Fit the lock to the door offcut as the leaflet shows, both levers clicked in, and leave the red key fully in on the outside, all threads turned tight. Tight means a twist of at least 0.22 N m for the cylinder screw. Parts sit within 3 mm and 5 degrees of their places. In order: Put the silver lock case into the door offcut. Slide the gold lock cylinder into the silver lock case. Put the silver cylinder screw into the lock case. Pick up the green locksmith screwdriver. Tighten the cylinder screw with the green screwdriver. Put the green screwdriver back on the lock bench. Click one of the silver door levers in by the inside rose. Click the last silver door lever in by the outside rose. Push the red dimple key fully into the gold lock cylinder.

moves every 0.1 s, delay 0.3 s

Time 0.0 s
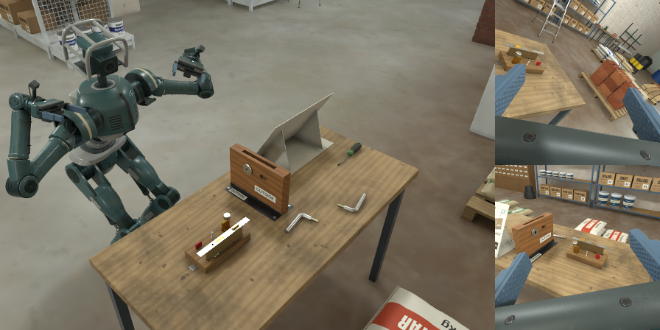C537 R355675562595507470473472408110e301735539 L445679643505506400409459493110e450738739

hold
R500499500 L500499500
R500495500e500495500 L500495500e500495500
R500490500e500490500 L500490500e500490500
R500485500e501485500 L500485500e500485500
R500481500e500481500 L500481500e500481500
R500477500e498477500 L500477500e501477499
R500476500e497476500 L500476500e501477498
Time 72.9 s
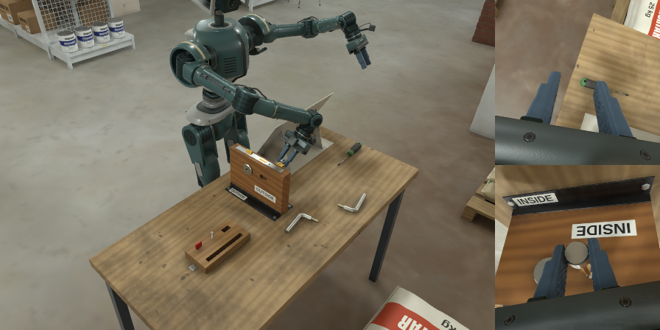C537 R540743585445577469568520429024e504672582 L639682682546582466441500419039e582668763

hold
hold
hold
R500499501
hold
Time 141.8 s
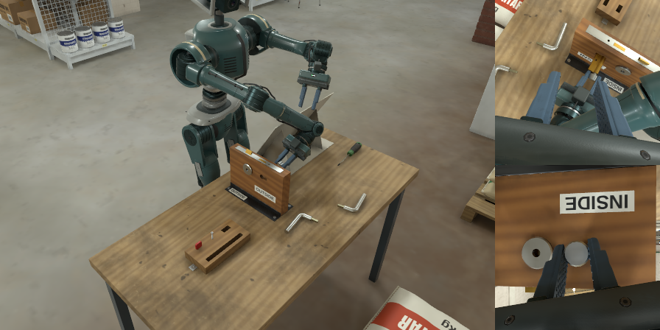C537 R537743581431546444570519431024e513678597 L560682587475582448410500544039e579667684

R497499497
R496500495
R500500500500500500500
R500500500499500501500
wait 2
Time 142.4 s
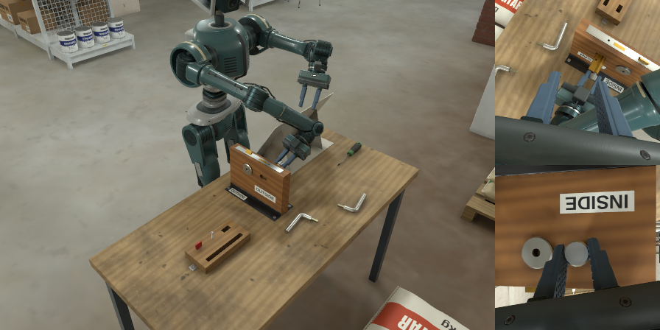C537 R537743581431547444569520431024e513677597 L560682587475582448410500544039e579667684

R499500499500500500500
hold
hold
hold
R500500499499499500500
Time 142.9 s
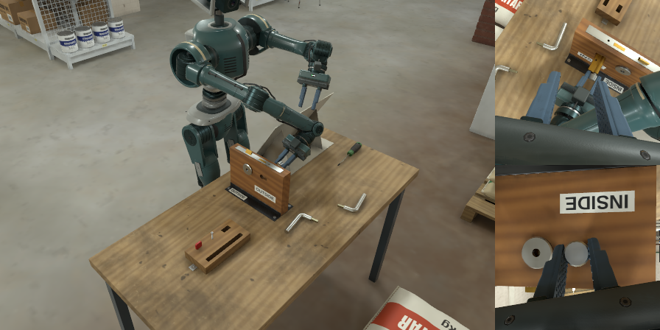C537 R537743581431546444570520431024e513678597 L560682587475582448410500544039e579667684

R500500499499499501500
hold
R499500499499500501500
R499500499498500501500
hold
R499500500499500501500
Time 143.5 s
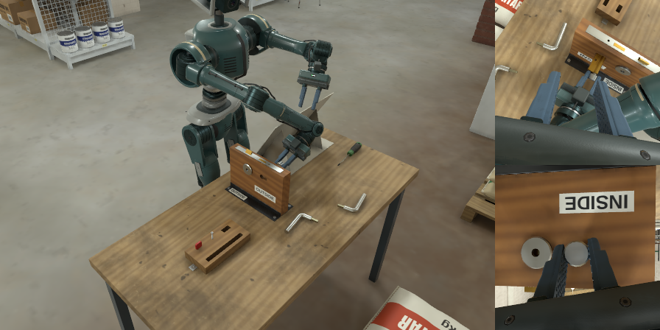C537 R537744581431545443570520431024e514678598 L560682587475582448410500544039e579667684

R499500500499500501500
R499500499
R500500499498500501500
hold
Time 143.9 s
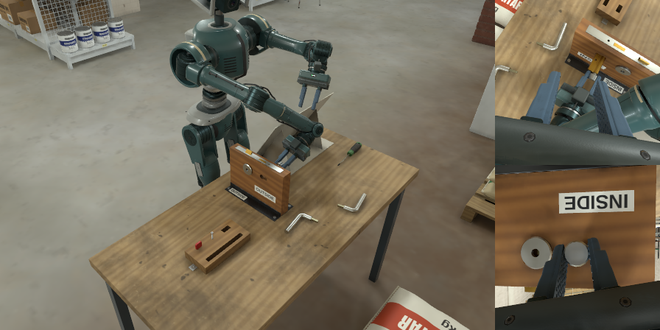C537 R537744581431543442570520431024e514679598 L560682587475582448410500544039e579667684

R499500499
R499500499498500500500
R499500499498500501500
hold
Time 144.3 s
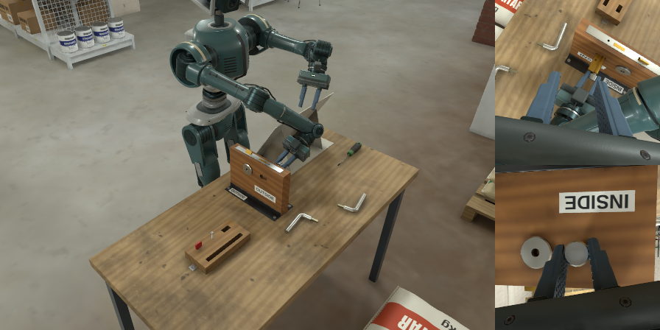C537 R537744581430542442570520431024e514679599 L560682587475582448410500544039e579667684

R499500499
R499500499498500500500
hold
R500500499498500499500
R499499499499500499500
R499499499499500498500
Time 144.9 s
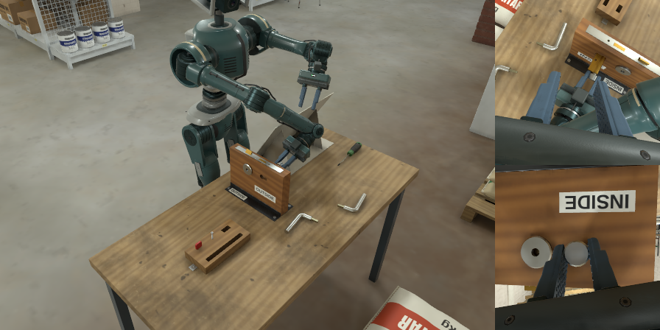C537 R537744581430541442569521431024e514680600 L560682587475582448410500544039e579667684

R499499500
R499499500500501499500
hold
hold
hold
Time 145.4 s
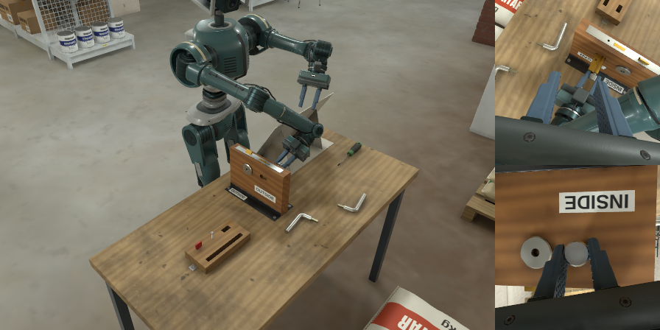C537 R537744581431543442570520431024e514679599 L560682587475582448410500544039e579667684

R499499500500500500500
R499499499e501496500
hold
R498499498499500500500
R498499497500500499500
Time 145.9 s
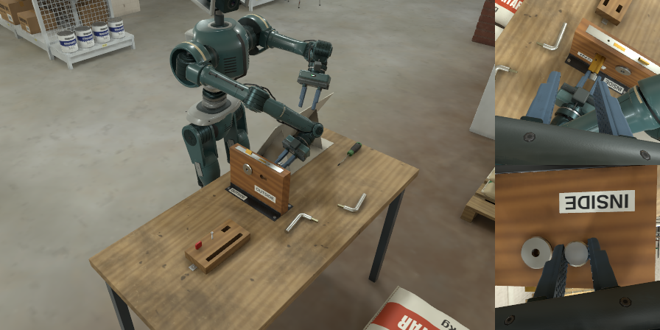C537 R537744581431544442570520431024e514678598 L560682587475582448410500544039e579667684

R497499496
R496499495500500499500
R495499494500500500500
R494499492500501500500
